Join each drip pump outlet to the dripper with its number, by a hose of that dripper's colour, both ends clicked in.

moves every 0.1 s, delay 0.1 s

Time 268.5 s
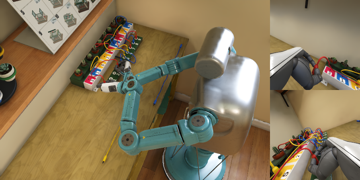C554 R473795515425539553556496583002t519534606i518557607m507545563e560775494 L459768458465559573591504541002t520466606i518443607m506455563e496750362

Rt500515492i503485489
Rt501517491i504483488
Rt501518490i504482487
Lt499491496i502508496
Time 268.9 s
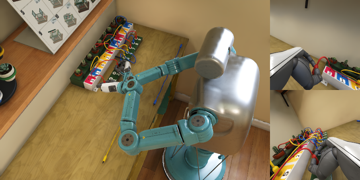C554 R472795515425539553556496583001t519535606i519557607m507545563e560775494 L459768458465559573591504541002t520466606i518443607m506455563e496750362

hold
R500503499
R500507499
R500510498e499499498
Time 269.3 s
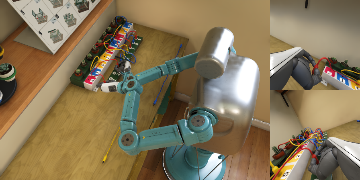C554 R472795515425539553556496583001t519535606i519557607m507545563e560775494 L459768458465559573591504541002t519466606i520443608m506455563e496750362

R500512497e498498499
R500511498e498498499
R500512498e499500499
R500513498e499500498
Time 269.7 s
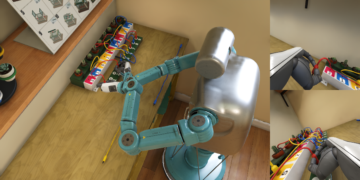C554 R472796515425538553556496583000t520536605i519557607m507545563e559774494 L459768458465559573591504541002t519466606i520443608m506455563e496750362

R500514497t500518489i504482488
R500512498
R500514498
hold
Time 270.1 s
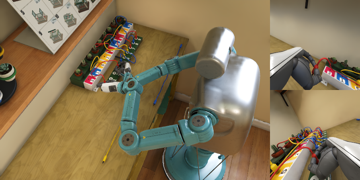C554 R472798515424538553556496583000t521536605i519558607m507545563e559773494 L459768458465559573591504541002t519466606i520443608m506455563e496750362

R500511498
R501509499
hold
hold
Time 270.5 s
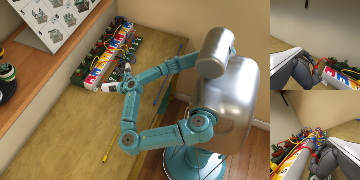C554 R472798515424539553556496583000t521536605i519558607m507545563e559773494 L459768458465559573591504541002t518466606i520443608m506455563e496750362

R500511499
R500513499
R500515499
hold
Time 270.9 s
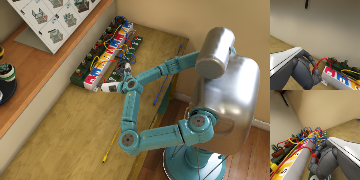C554 R472798515424538553556496583000t521536605i519558607m507545563e559773494 L459768458465559573591504541002t518466606i520443608m506455563e496750362

R500513499
R500511500
R501510500
hold
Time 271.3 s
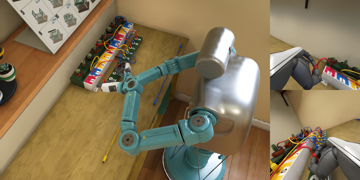C554 R472798515424539553556496583000t521536604i519558607m507545563e559773494 L459768458465559573591504541002t518466606i520443608m506455563e496750362

hold
R500506499t499513494i503486492 L487504509502500500500
R500502500t500504498i501495498 L473508518504499500500
R500502500t500499500i501500500 L465511523505499500500i501510494
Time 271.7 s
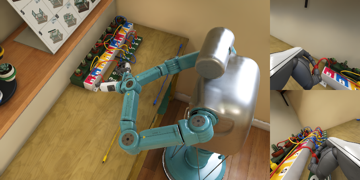C554 R472798514425539553556496583000t521536605i518558608m507545563e559773494 L456769460465558574591503541002t518466606i520443608m506455563e496751363

R501501499i500501500 L463511525505499500500t501489494i501512492e500502524
R505495496t501498500i500502500e505506500 L461511525505499500500t501487493i502514491e501500528
R510486493t500497501i499502500e509510500 L461511525506499500500t502485492i501515490e503501531
R513472491t500494501i499506499m500500502e510511499 L463511524506499500500t503483491i499516489e505501533
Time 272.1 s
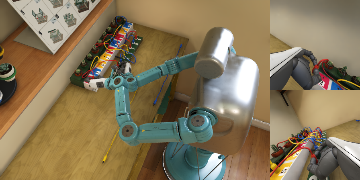C554 R474796513425540552556496583003t521534605i519560608m507545563e560775495 L439773471464553577591499542001t517465606i522443608m506455563e497752373

R513465491501499500500t497489501i498511499m500499506e510511497 L465510523506499501500t504481490i503518487e506499536
R509470495503494496500t496487502i498514500m500500507e511510503 L470509520505499501500
R506477498506489493500t496490501m500500506 L477507515504499500500t502482489
R505481500508486491500t497494500m500500506 L487504509502499500500
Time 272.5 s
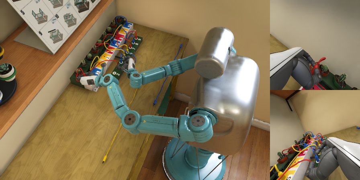C554 R478783510423542549550492586021t518522607i517573608m507544569e564779495 L426777481463546581590496543001t519465606i518443608m506455563e499752388

R506483501508485491500
R507484503507485491500 Lt501484491i504516489
R509486505507486491500t500499500 Lt500488493i503513491m500499499
R511489509507486491500m500500501 L500501500t500492496i502510494
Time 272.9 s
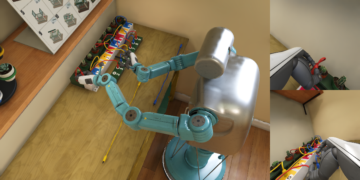C554 R481776510420548536528476593027t516518606i516576608m507544573e570780505 L424777482463545581590496544001t519465606i518443608m506455563e501751392

R512492511507485490500 Lt500493497i502509495
R513494513507485490500e521492535
R513496513507485491500
R513498514507486491500
